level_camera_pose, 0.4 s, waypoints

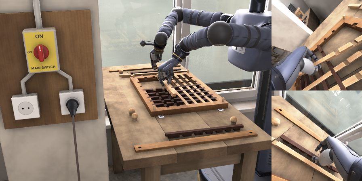R 101 542 1751, 0 100 0, -19 0 98, 10, tips 15 29 124, 15 65 126, 6 43 74, -10 40 66, -21 39 59. L 139 527 1416, 1 100 -8, 99 0 14, 2, tips 15 -34 124, 16 -58 125, 7 -45 63, -10 -43 56, -22 -42 51. Base. Camera 587, -1 37 93, 100 2 0
R525635688500600500481500598010t500500500i500500500m500500500r500500500l500500500 L535632604501600492599500514002t500500500i500500500m500500500r500500500l500500500 B500500500

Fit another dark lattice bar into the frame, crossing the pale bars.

R525639687500600500481500598003t500501500i500495499m500500501r500499500l500500499 L534634604503599484599499514000t502486495i502513495l501501500
